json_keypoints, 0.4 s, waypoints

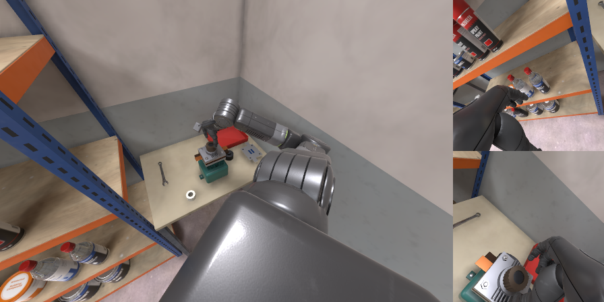R 356 -453 244, 1 0 -100, 92 -39 1, 41, tips 15 8 124, 15 85 126, 6 44 74, -10 40 66, -21 39 59. L 329 198 143, 0 0 -100, -100 8 0, 96, tips 15 12 123, 21 -106 124, 4 -106 125, -13 -107 122, -28 -104 102. Base. Head -58 47. Camera 31 -69 714, 36 -57 -74, -85 -53 0
{"right": {"points": [355.2, -453.3, 363.9, 327.7, -441.7, 243.7, 383.9, -465.2, 244.0], "thumb": [14.7, 8.4, 124.4], "index": [14.8, 84.8, 125.6], "middle": [6.1, 43.6, 74.0], "ring": [-9.9, 40.0, 66.2], "little": [-21.2, 38.7, 59.2]}, "left": {"points": [328.8, 198.3, 262.6, 271.4, 202.9, 142.4, 387.0, 193.3, 142.8], "thumb": [15.0, 12.0, 123.1], "index": [21.1, -105.7, 124.2], "middle": [4.0, -106.2, 125.3], "ring": [-12.6, -106.9, 121.5], "little": [-28.2, -104.4, 102.2]}, "base": [0.0, 0.0, 0.000], "head": [-1.013, 0.827]}

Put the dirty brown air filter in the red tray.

{"right": {"points": [356.7, -450.7, 338.4, 327.8, -438.2, 218.7, 384.1, -462.1, 218.2], "thumb": [14.8, 8.1, 124.4], "index": [14.8, 84.7, 125.6], "middle": [6.6, 43.7, 73.5], "ring": [-10.0, 39.9, 65.9], "little": [-20.9, 38.8, 59.2]}, "left": {"points": [328.7, 198.2, 262.7, 271.1, 202.9, 142.6, 386.7, 193.3, 142.9]}, "head": [-1.012, 0.826]}
